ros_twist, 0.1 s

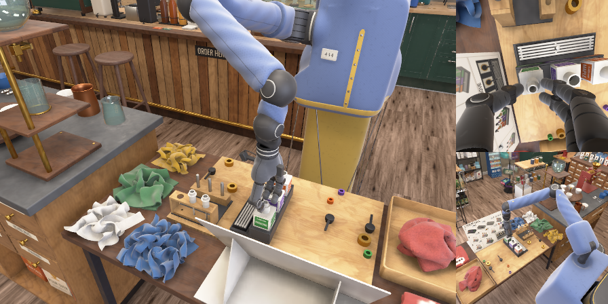R 810 -59 150, -5 1 -100, -98 18 5, 30, tips 0 -27 176, 15 25 178, -15 25 178. Base. Camera 1486 165 803, -74 -38 -56, -45 89 -1

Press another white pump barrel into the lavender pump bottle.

twist: {linear: {x: -0.001, y: -0.005, z: 0.010}, angular: {x: 0.00, y: 0.00, z: 0.00}}
gripper: {position: 0.034}
thumb: {thumb_x: 0.000, thumb_y: 0.000, thumb_z: 0.000}
index: {index_x: 0.000, index_y: -0.013, index_z: -0.001}
middle: {middle_x: 0.000, middle_y: -0.023, middle_z: 0.003}
cmd_vel: {linear: {x: 0.000, y: 0.000}, angular: {z: 0.00}}
